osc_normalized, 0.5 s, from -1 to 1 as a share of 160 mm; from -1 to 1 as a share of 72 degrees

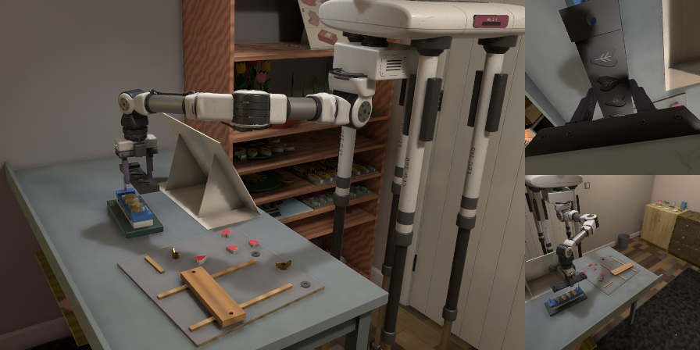R 805 -228 149, -1 0 -100, -100 -2 1, 56. Base. Camera 1135 1133 677, -45 -82 -35, -88 47 3

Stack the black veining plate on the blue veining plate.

[0.054, -0.209, -0.115, -0.004, -0.002, -0.010, 0.15, 0.000, 0.000, 0.000]
